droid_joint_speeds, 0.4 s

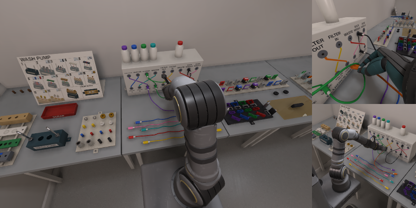R joints -25 17 -25 122 83 -22 10, 559 -54 137, 70 19 -69, 19 -98 -8, 0, tips 12 32 105, 13 48 105, 5 37 57. Torso joints 568. Base. Head -10 51. Camera 15 146 675, 62 -11 -78, -17 -98 0

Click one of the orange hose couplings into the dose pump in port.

[0.24, 0.31, 0.19, -0.32, 0.88, 0.09, -0.17, 1.00, 0.000, 0.000, 0.000, 0.000, 0.000, 0.000, 0.000, 0.000, 0.000, 0.000, 0.000, 0.000, 0.000, 0.00, 0.00]
